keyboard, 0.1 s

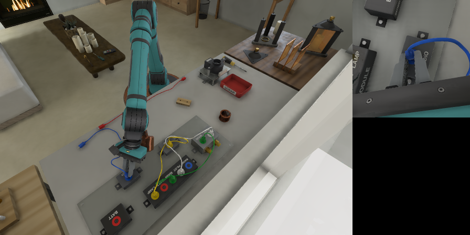R -201 673 263, -21 82 -53, -93 -1 36, 13. Camera 1533, -1 78 62, 100 1 0

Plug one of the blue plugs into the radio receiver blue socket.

> f4 x13
